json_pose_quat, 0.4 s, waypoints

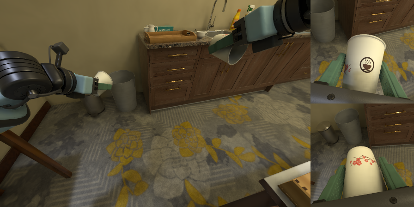R 586 -189 1073, 74 33 -58, 42 -91 2, 58. L 603 207 936, 78 -26 -57, -32 -95 0, 59. Base. Head 0 41. Camera 245 0 1159, 75 0 -66, 0 -100 0
{"right": {"position": [0.586, -0.189, 1.073], "rotation": [0.089, -0.868, -0.195, -0.448], "gripper": 0.058}, "left": {"position": [0.603, 0.207, 0.936], "rotation": [0.074, 0.876, -0.142, 0.455], "gripper": 0.059}, "base": [0.000, 0.000, 0.000], "head": [0.001, 0.719]}

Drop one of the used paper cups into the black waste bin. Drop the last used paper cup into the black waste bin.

{"right": {"position": [0.586, -0.190, 1.073]}, "left": {"position": [0.603, 0.206, 0.937], "rotation": [0.073, 0.875, -0.140, 0.457], "gripper": 0.058}, "base": [0.119, 0.014, -0.088]}
